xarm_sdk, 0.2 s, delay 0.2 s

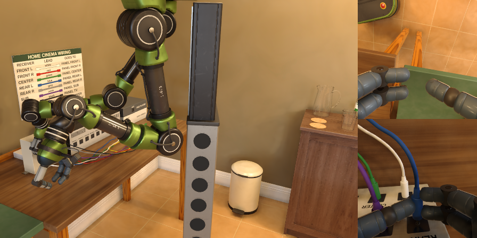R 597 -62 100, 12 6 -99, 32 94 9, 4, tips 0 -11 127, 12 11 130, -12 11 130. L 313 404 243, 12 -6 -99, 30 96 -2, 18, tips 0 18 129, 12 -17 131, -12 -17 131. Base. Camera -89 1141 726, 5 -94 -33, -100 -7 3
right.set_servo_cartesian([597.4, -62.5, 99.5, 174.6, 5.7, 160.8])
right.set_gripper_position(30)
right.move_thumb(0.0, -10.9, 127.0)
right.move_index(11.5, 10.9, 130.4)
right.move_middle(-11.5, 10.6, 130.0)
left.set_servo_cartesian([312.9, 404.5, 242.9, -178.8, 7.4, 162.9])
left.set_gripper_position(118)
left.move_thumb(0.0, 17.8, 129.1)
left.move_index(11.5, -16.8, 130.7)
left.move_middle(-11.5, -16.8, 130.7)
base.move(0.0, 0.0, 0.0)

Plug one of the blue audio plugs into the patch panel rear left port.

right.set_servo_cartesian([608.1, -67.0, 100.1, 174.6, 5.7, 160.8])
right.set_gripper_position(0)
right.move_thumb(0.0, 1.1, 121.0)
right.move_index(11.5, -3.1, 121.4)
right.move_middle(-11.5, -2.5, 122.0)
left.set_servo_cartesian([312.8, 404.7, 242.8, -178.8, 7.5, 162.9])
left.set_gripper_position(120)
left.move_thumb(0.0, 18.0, 129.2)
left.move_index(11.5, -17.0, 130.8)
left.move_middle(-11.5, -17.0, 130.8)
base.move(-0.1, 0.0, 0.0)
